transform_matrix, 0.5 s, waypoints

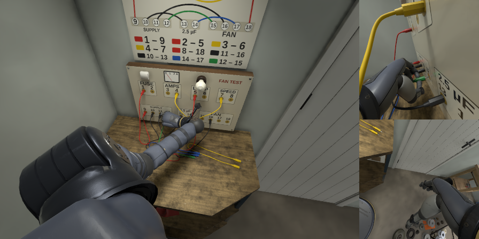R 360 -193 160, -14 -6 -99, 98 10 -14, 96, tips 15 -12 123, 21 106 124, 4 106 125, -13 107 122, -28 104 102. L 453 579 93, 12 63 -77, 57 -68 -47, 1, tips 17 -35 106, 19 -56 107, 6 -45 62, -10 -43 56, -22 -42 51. Base. Head 49 46. Camera 101 60 728, 46 53 -72, 76 -65 0
right matrix: -0.108 0.985 -0.136 0.360 0.993 0.101 -0.057 -0.193 -0.043 -0.141 -0.989 0.160; gripper: 0.096; thumb: 0.015 -0.012 0.123; index: 0.021 0.106 0.124; middle: 0.004 0.106 0.125; ring: -0.013 0.107 0.122; little: -0.028 0.104 0.102
left matrix: 0.816 0.567 0.115 0.453 0.384 -0.679 0.626 0.579 0.433 -0.466 -0.772 0.093; gripper: 0.001; thumb: 0.017 -0.035 0.106; index: 0.019 -0.056 0.107; middle: 0.006 -0.045 0.062; ring: -0.010 -0.043 0.056; little: -0.022 -0.042 0.051
base: 0.000 0.000 0.000
head: 0.860 0.799

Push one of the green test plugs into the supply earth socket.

right matrix: -0.108 0.985 -0.137 0.361 0.993 0.101 -0.058 -0.192 -0.043 -0.142 -0.989 0.160
left matrix: 0.816 0.567 0.111 0.445 0.386 -0.678 0.625 0.573 0.430 -0.467 -0.773 0.093; gripper: 0.000; thumb: 0.021 -0.049 0.099; index: 0.021 -0.044 0.100; middle: 0.006 -0.045 0.063
head: 0.857 0.798
